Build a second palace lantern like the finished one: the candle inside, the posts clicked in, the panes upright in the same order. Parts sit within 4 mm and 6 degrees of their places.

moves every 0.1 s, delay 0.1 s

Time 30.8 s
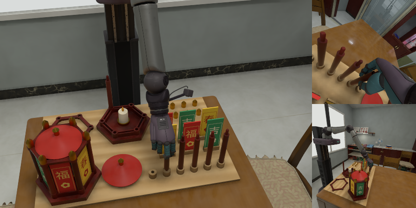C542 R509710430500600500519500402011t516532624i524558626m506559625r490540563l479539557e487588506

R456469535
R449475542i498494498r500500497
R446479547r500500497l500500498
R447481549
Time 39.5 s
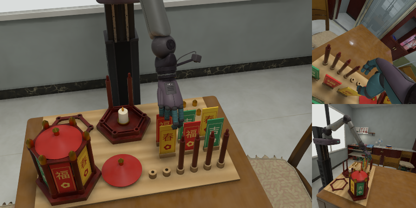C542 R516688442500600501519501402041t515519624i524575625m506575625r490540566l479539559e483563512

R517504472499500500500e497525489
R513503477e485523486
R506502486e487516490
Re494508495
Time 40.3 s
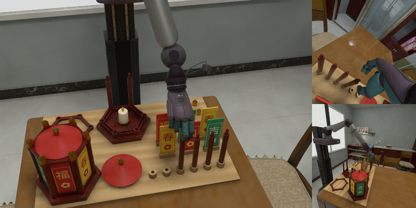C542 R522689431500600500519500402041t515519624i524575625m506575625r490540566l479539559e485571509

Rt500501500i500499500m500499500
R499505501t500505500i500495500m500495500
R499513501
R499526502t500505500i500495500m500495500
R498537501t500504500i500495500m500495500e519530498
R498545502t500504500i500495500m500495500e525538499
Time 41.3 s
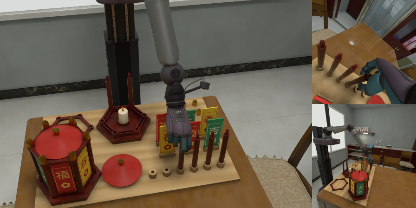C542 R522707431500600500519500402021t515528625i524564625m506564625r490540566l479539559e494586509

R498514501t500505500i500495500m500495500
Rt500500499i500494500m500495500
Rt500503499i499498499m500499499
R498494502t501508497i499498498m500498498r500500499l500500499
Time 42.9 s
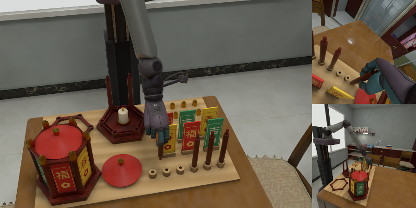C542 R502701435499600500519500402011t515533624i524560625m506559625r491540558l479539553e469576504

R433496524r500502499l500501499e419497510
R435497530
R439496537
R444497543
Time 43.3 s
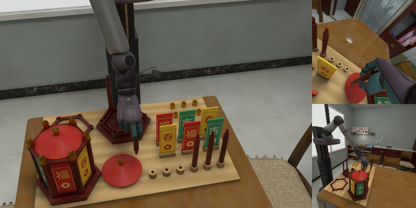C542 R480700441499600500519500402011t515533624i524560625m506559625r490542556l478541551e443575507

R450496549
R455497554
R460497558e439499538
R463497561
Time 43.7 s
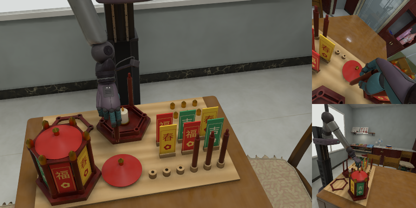C542 R463699456499600499519499402011t515533624i524560625m506559625r490542556l478541551e421573515

R466497563
R467497562
R472501554
R479507542
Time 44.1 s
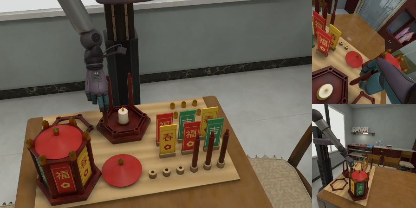C542 R452699475499600499519499402011t515533624i524560625m506559625r490542556l478541551e403573529

R488510527
Re487510511
hold
hold
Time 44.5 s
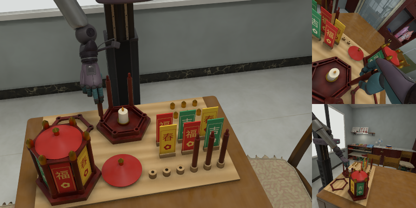C542 R446701485500600499519500402011t515533624i524560625m506559625r490542556l478541551e395576536

hold
R500499501
hold
R500500501
R501501500
R502502500
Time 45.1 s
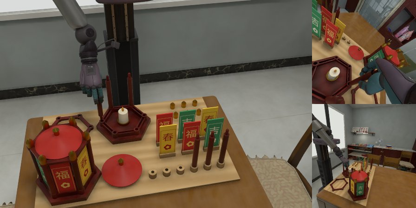C542 R446701486500600500519500402011t515533624i524560625m506559625r490542556l478541551e394577537

R502503500
R501506501
R501508501
R500510502
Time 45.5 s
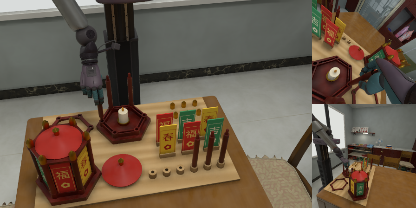C542 R446703485500600500519500402011t515533624i524560625m506559625r490542556l478541551e395578536

R500510503
R499508503
hold
hold
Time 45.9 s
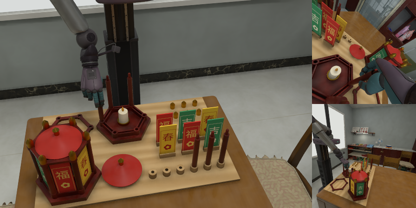C542 R446706486500600500519500402011t515533624i524560625m506559625r490542556l478541551e394581536

hold
hold
R500506501t502509498l500501500
R500512501t501507499i499495499m500496499
R500518501t501506499i499496499m500497499
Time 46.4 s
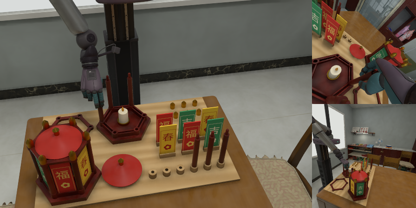C542 R446707486500600500519500402012t515533624i524560625m506559625r490542556l478542551e394582536

R501520501t501505499
R501521502i500497499m500499499r500500501l501499501
R501521502t501505499r500500502
R500519502t501506498l501499502
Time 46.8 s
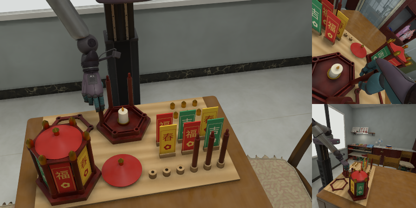C542 R446712485499600499520499402013t514531625i524559625m506558624r490542557l478541552e393587535

R498516503r500499502
R498510503
R498503503i499500500l500500501
R498496503t501507499r500500501
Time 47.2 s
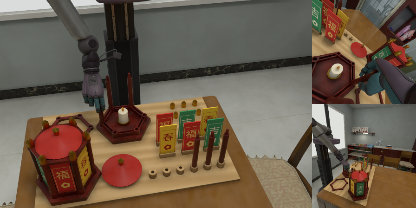C542 R446712485499600500520500402013t514530624i524558625m506558624r490542559l479541553e394587534

R499491503e492494510
R499490503t501506499e492495510
Re493498509
Ri500497499
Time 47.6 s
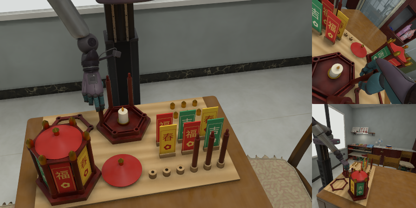C542 R446710486499600500520501402013t515531625i523560626m506560625r490542560l478541554e394586534

Rt500504499
hold
hold
R500487501t500502500i500498500m500499500
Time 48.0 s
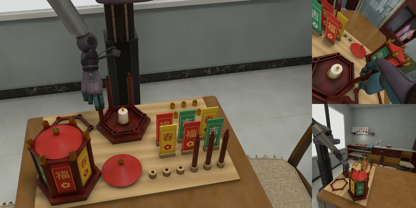C542 R446710486500600500519500402013t515532624i524561626m506560625r490542560l478541554e393586536

R500475501t501500500i499500500m500501500
R500457501t500498500i500502500m500502500
R501444501t500496500i500504500m500505500
R502435501t500490499i500511499m500510500r500500502l500500501
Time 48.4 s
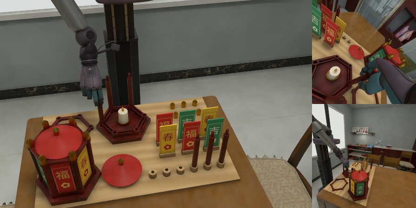C542 R446701486500600499519500402016t515531625i524562626m506561625r490542560l478541554e394579537

R504433500t500488499i500513499m500513500l500500502
R517442493t500491500r500500503l500500503e532440506
R531456484i500504500l500500502e540455491
R545476475r500500502l500500502
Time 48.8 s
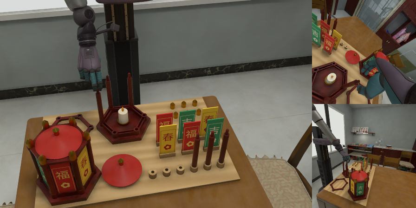C542 R448682484500600499519499402040t515519624i524575625m507574625r490542562l478541556e401557540

R554492469r500500502
R558503467
R560507466l500499501
R560508466r500499501
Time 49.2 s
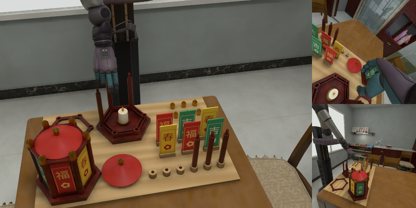C542 R464679475500600500519500402041t515518625i524575625m507575625r490542564l478541558e416552530

R560509466
R561509466l501500501e555513468
R560509466r500499501l501499501
R560508466
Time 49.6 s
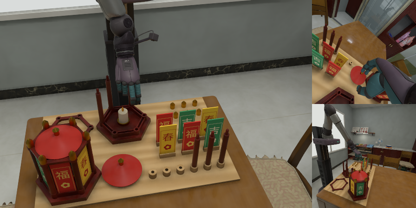C542 R483682463500600500519500402041t515518625i524575625m507575625r490541565l478540559e434555518

R560508466
R560508466
R560508466e561518486
R560508466e560521489
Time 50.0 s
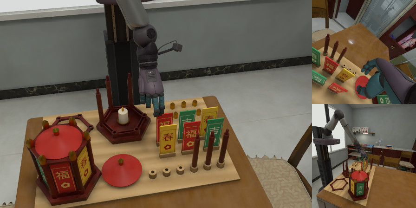C542 R502685452499600500519500402041t515518625i524575625m507575625r490540566l479539560e453559511

R560508466e557525491
R559508466500500499500
R557507468
R548506472
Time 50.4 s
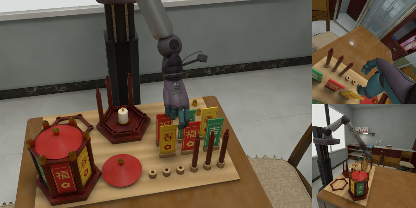C542 R522688441500600500519500402041t515519625i524575625m507575625r490540566l479539560e472566508

R538505479
R523503487
R511501494
hold
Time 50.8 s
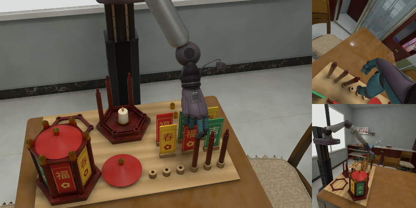C542 R534689434500600501519501402041t515519625i524575625m507575625r490540566l479539560e480576506

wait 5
R498499501
hold
hold
R498507501t500506500i500495500m500495500
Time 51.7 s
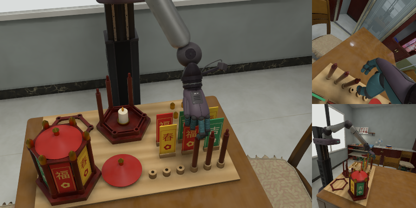C542 R534690434500600500519500402041t515519625i524575625m507575625r490540566l479539560e480576506

R498518501
R498531501
R499541500t500505500i500495500m500495500
R498546500t500505500
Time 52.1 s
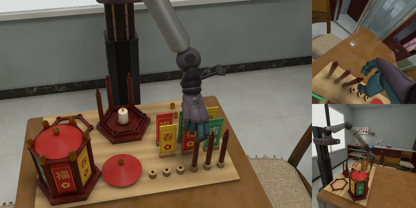C542 R534696434500600500519500402031t515524625i524570625m506570625r490540566l479539560e481580506

R498548500i500495500m500496500
R498542501499500500500t500505500i500495500m500495500
R499534501t500505500i500495500
R499521501t500505500i500495500m500495500
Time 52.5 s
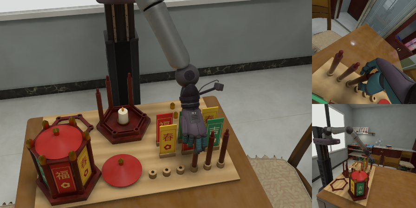C542 R534710434500600500519500402019t515530625i524564625m506564625r490540566l479539560e484592505

Rt500505500i500495500m500495500
R498503501t500501500i500495500m500495500
R498498501t500504499i499499500m500500499
R498488502t501509497i499498499m500499499r500501498l500501498
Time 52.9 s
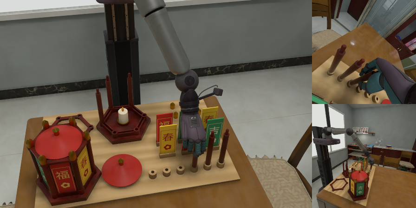C542 R534714434500600500519500402013t515531625i524559626m507560626r490540566l479539560e486596505

R496476501t501514495i499497498m499497498r500500497l501500497
R485465501t501512496i499495498
R470462503t501511497i499493498m500494498r500500497l501500497
R451470504r500500497
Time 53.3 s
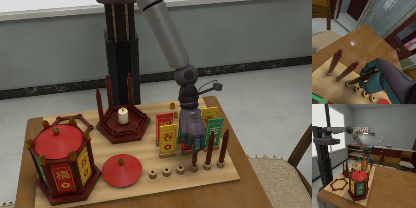C542 R532707434500600499519500402012t515534624i524561625m506561625r491540563l479539557e484591505

R437481505m500494498l500500498
R429491506i499494498r499500497l500500498
R426495507e445484498
R426497510r500501497l500501498e436489500
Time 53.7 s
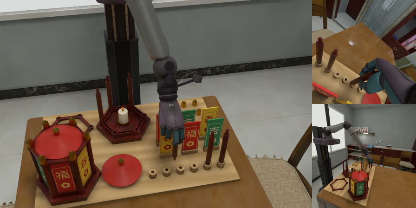C542 R513701434500600499519499402011t515534624i524560625m506561625r490540560l479539554e474580504

R426497514e430493503
R431498525e426494508
R439497537r499501498l500501499e425495513
R454496551e430496517
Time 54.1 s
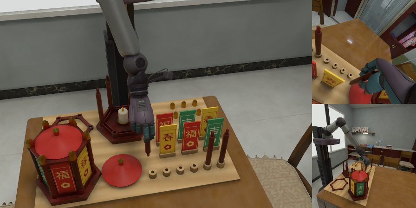C542 R490700439500600500519500402011t515534624i524560625m506561625r491541558l479540553e452577505

R469496561e437495520
R487496568r500502499l500501499e451498518
R500496571e463500515
R509496573e474503511
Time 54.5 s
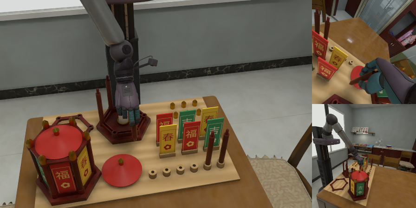C542 R480699458500600499519499402011t515534624i524560625m506561625r490542556l478542551e431575510

R514497573e482505507
R515497573e488508504
R516498570e492512501
R513503557e496517498
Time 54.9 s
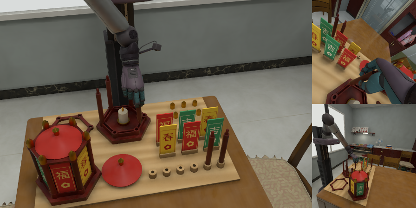C542 R484699481500600499519499402011t515534624i524560625m506561625r490543556l478542551e423577513

R509509542
R505509524
R502506512
hold
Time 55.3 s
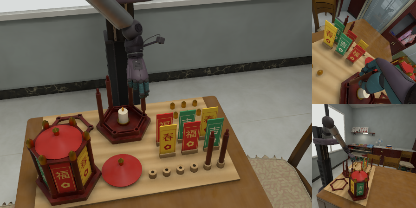C542 R487701494500600500519499402011t515534624i524560625m506561625r490543556l478542551e422582512

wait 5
R500500501
hold
hold
R500501500
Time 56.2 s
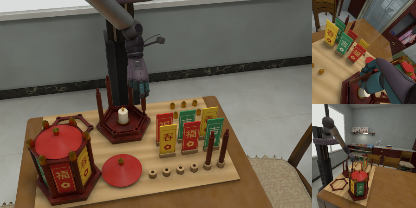C542 R487701494500600500519500402011t515534624i524560625m506561625r490543556l478542551e422583512

R500502500t500511497
R500503500
R500505501
R500507501
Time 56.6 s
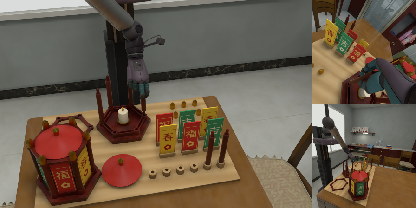C542 R487702494500600500519500402011t515534624i524559625m506561625r490543556l478542551e422584512

R500510502
R501510502
R502510502
R502507502
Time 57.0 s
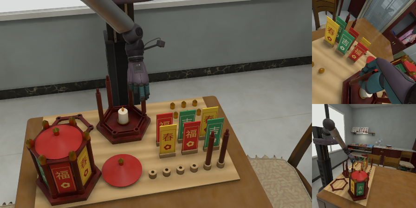C542 R488705494500600500519500402011t515534624i524559625m506561625r490543556l478542551e422586511

hold
hold
hold
hold
R500505501t500509497i499495498m500496498
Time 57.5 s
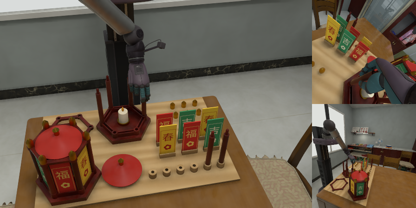C542 R488707494500600500519500402011t515534624i524559625m506561625r490543556l478542551e423589511

R500512501t500508498i499496499
R500518501t500507498i499497499m500497499e500519498
R499520501t501506498r500500501l501500501e499522499
R499521501i499498499r500499502l501499501e499522499
